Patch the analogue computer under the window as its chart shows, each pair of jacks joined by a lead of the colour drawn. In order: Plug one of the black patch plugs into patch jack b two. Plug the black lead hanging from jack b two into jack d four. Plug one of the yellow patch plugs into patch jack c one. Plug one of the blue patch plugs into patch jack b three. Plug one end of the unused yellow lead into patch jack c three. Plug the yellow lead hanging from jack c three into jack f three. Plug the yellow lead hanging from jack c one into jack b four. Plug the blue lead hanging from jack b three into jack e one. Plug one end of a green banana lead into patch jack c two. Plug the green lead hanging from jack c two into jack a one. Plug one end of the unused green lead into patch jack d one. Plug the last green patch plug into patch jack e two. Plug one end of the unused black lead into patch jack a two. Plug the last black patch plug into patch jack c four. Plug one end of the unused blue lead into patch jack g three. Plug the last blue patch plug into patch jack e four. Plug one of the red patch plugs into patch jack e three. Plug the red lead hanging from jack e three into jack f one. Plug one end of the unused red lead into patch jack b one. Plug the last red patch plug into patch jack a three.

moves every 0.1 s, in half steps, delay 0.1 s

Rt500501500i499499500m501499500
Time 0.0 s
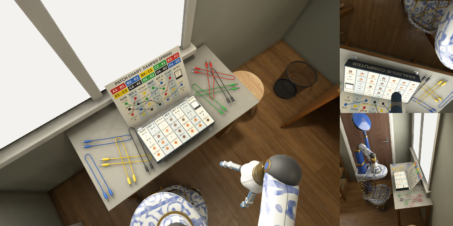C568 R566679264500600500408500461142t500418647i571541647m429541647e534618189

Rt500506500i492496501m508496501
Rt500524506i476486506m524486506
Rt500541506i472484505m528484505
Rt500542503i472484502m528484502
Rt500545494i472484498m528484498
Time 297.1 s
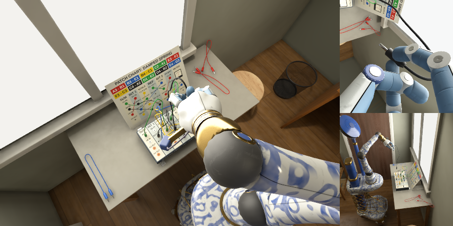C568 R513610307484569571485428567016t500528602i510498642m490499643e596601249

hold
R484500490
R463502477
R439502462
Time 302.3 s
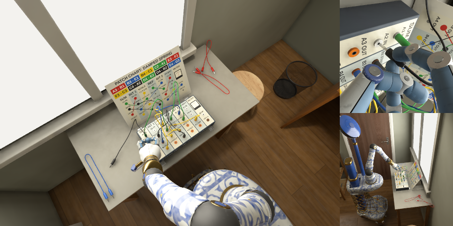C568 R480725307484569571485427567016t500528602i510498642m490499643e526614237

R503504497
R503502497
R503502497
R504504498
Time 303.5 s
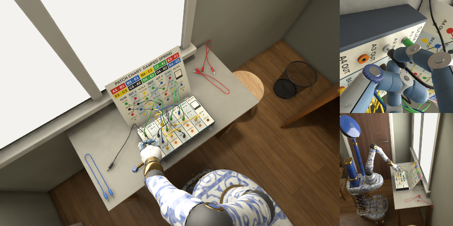C568 R480729307484569571485427567016t500528602i510500642m490501644e523616236

hold
hold
hold
hold
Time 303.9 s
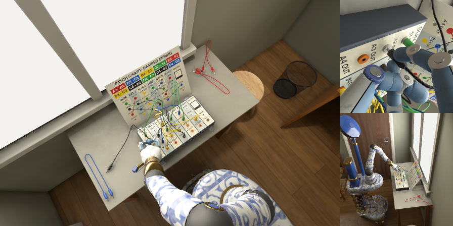C568 R480729307484569571485427567016t500528602i510500642m490501644e523616236

hold
hold
hold
hold
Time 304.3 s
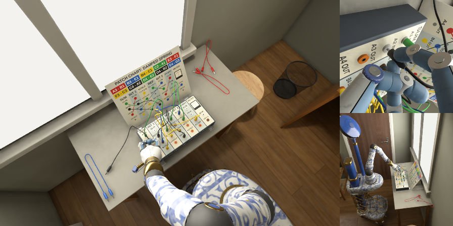C568 R480729307484569571485427567016t500528602i510500642m490501644e523616236

hold
hold
hold
hold
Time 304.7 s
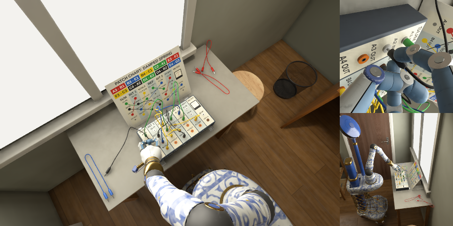C568 R480729307484569571485427567016t500528602i510500642m490501644e523616236

hold
hold
hold
hold
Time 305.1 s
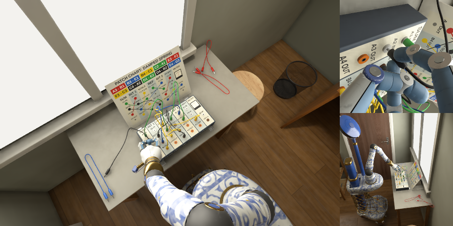C568 R480729307484569571485427567016t500528602i510500642m490501644e523616236

Ri486498493m514498493
Ri513508500m489507498
Ri511507498
Ri512506498m488506498
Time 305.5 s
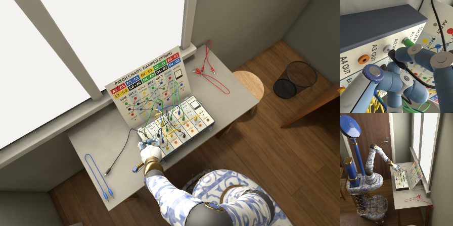C568 R480729307484569571485427567024t500528602i516504641m484505642e523617236

Ri506505502m494504502
Ri499502505m502502504
Ri494501504m505500504
Ri494500503m506499502
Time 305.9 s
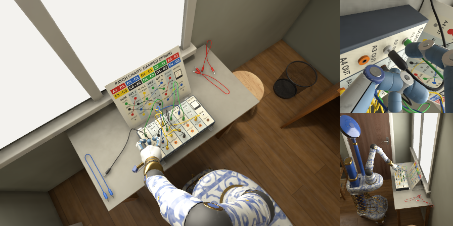C568 R480729307484569571485427567031t500528602i519508645m481509645e523617236

Rm504499501
Ri498500501
Rm501500501
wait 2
R502492499
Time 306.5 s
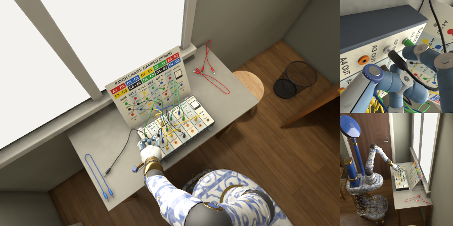C568 R480729307484569571485427567026t500528602i515508646m484508647e523616236

R501482497
R501478497
R501482497
R501490497
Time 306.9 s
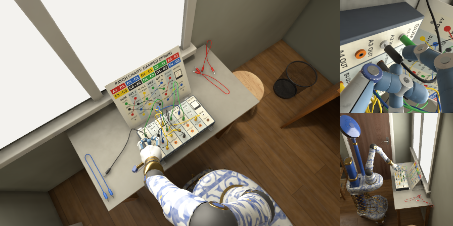C568 R481725306484569571485427567026t500528602i515508646m485508647e527614236

hold
hold
Ri490495499m509496500
Ri481490490m519490490
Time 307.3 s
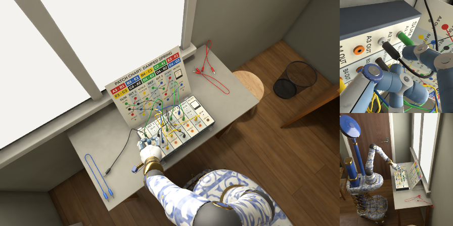C568 R481725306484569571485427567025t500528602i515508646m485508647e527614236

Ri483491491
Ri483491487m516491487
R500500500i478490482m523490483
Rm523491483
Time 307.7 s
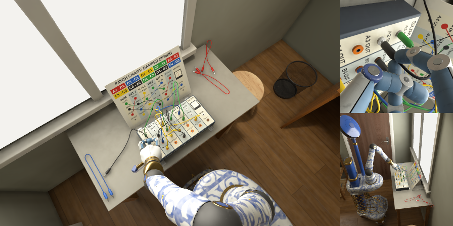C568 R481725306484569571485427567013t500528602i507501643m492501644e527613236

Ri479492484
Ri479493486m522494485
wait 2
R501510497
R501516497
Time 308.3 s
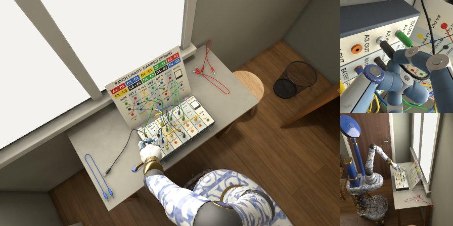C568 R481724306484569571485427567012t500528602i506501642m493501643e527613236

R501522497
R500526500
R500530500
R500528500
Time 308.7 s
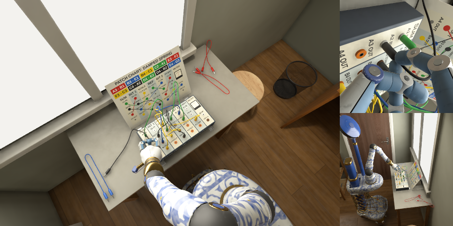C568 R481727306484568571485427566013t500528602i506504642m492504644e525615236

hold
hold
R499522503
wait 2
Ri483488488m520489487
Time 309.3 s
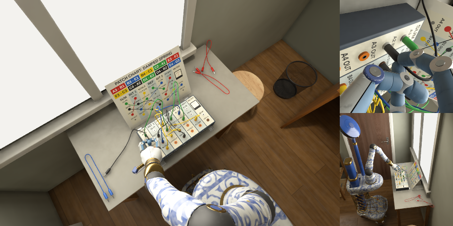C568 R481728306484567572486426566017t500528602i506507643m492508645e524616235

Ri510506498m489506499
Ri511506498m489506498
Ri512505498m488505498
Ri513505499m490504499
Ri503499503m500499502
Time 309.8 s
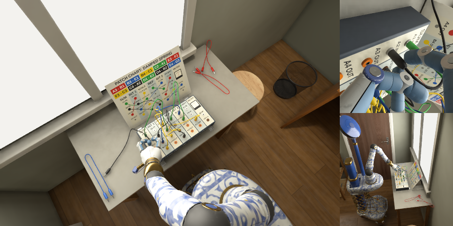C568 R481730306484569571485427567032t500528602i517513640m481514642e522617235

Ri496495504m504496504
Ri492494503m506495503
Ri496496503m505496502
hold
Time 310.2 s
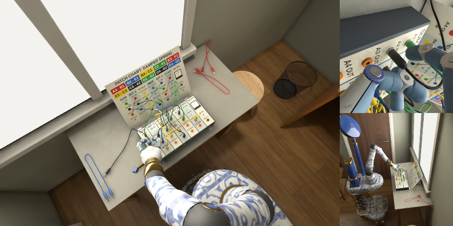C568 R481730306484569571485427567030t500528602i516510644m482511646e522617235

hold
hold
R504484485
R508464468
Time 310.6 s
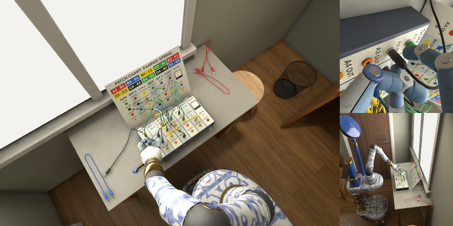C568 R481730306484569571485427567026t500528602i516509646m485509647e524616235

R509434461
R506408464498500501500
R500386476487504506500
R486374489474508511500
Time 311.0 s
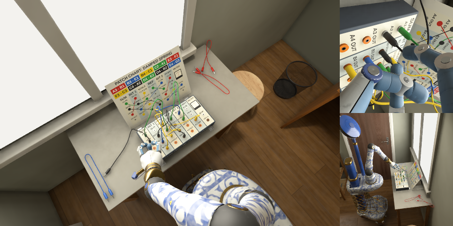C568 R482713298483570570486428568026t500528602i515509646m485509647e544604238

R450388492454514519500
R413412487437518526500
R382438481427520528500
R370462479423520528500
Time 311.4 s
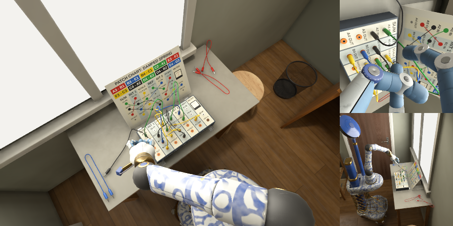C568 R469692294477588542504458591026t500528602i515509646m485509647e550602245

R368494478421522525500
R378526482419522521500
R415574492418522517500
R459616501418522513500
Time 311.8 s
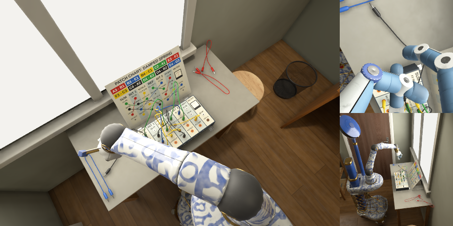C568 R444692288468595498521510597026t500528602i515509646m485509647e534610254

R484634507416522509500
R495640509419522506500
R498630505435516503500
R497614499454510501500
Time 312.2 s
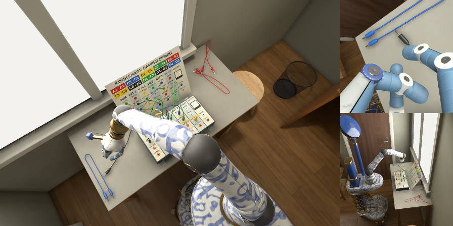C568 R438719287459577450534563570026t500528602i515509646m485509647e522629279

R494584492474506501500
R492552488
R493524490
R498508496
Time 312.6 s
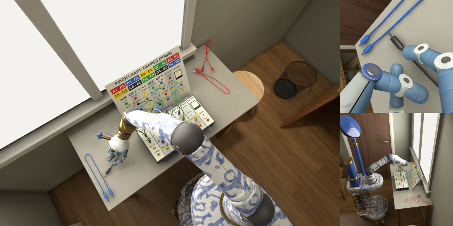C568 R436737284457564437536577553026t500528602i515509646m485509647e516646290

hold
hold
R492502488e491500491
R487504475500502500500e488498483
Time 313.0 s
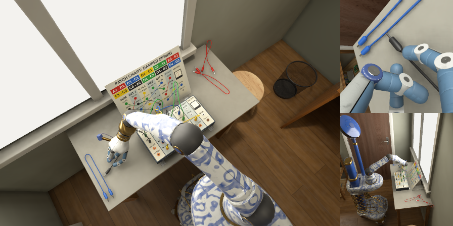C568 R436738284457564437536577553026t500528602i515509646m485509647e516646290

R483506468
R484508470500502500500
R488518477500502500500
R491528484500502500500
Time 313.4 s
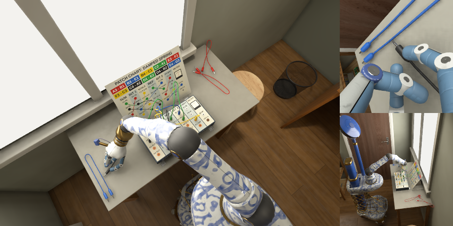C568 R433740278456564437537577552026t500528602i515509646m485509647e513646286

R497532493
R499530498
R500522500i500503501m499503501
Ri500509503m499510503
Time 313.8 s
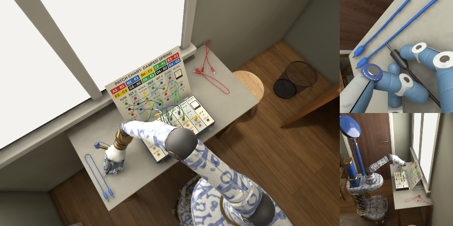C568 R432745277455564438537577552022t500528602i515503644m486502645e512649287

Ri500516505m498518504
R500512496i499522505m498525505
Ri500525505m496527505
Ri503527505m495529505
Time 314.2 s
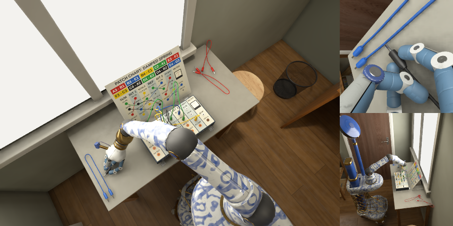C568 R432744276455564438537577552022t500528602i514505646m485505646e513649287

hold
Ri499500500m501501500
Ri480488486m521489487
Ri478488485m523489485
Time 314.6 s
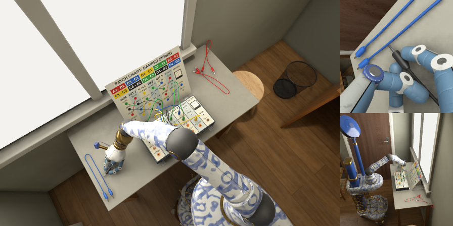C568 R432744277455564438537577552021t500528602i513504646m486503646e512649287

Ri482494489m519495489
R498504496500500500500m518499490
Ri482497489m518500491
R499504498i482496489
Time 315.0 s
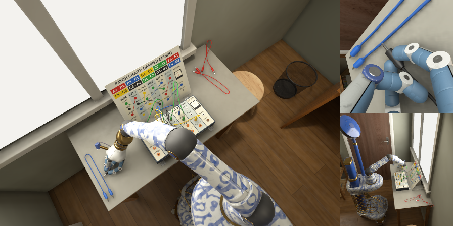C568 R432746276455564438538577552017t500528603i511497643m489497642e512650287

Ri482495488
hold
hold
R501502497
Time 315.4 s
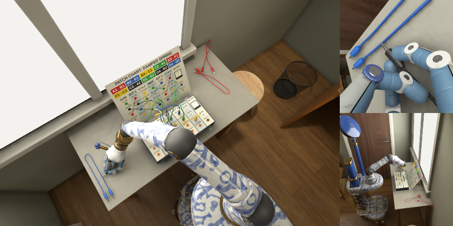C568 R432746276455564438538577552017t500528602i511496642m490497642e512650287

R508490499
R516480497
R523492498
R523510498
